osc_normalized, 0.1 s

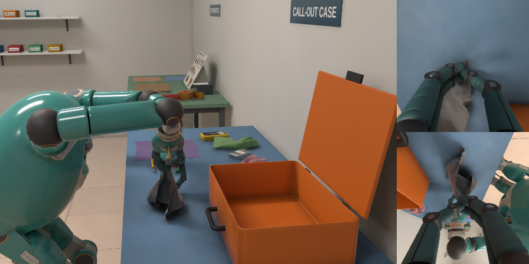R 424 -374 975, -1 57 -82, -100 -1 0, 0, tips 0 -4 144, 12 0 146, -12 4 147. L 457 -180 818, 0 -1 -100, 100 1 0, 0, tips 0 4 146, 12 -5 147, -12 -4 147. Base. Camera 346 -1591 1419, 13 95 -27, 99 -14 -1

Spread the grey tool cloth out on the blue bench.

[0.006, 0.000, 0.013, 0.000, 0.000, 0.000, 1.00, 0.000, 0.000, 0.000, 0.000, 0.000, 0.000, 0.000, 0.000, 0.000, -0.005, 0.017, 0.056, -0.042, 0.003, 0.000, 1.00, 0.000, 0.000, 0.000, 0.000, 0.000, 0.000, 0.000, 0.000, 0.000, 0.000, 0.000, 0.000]
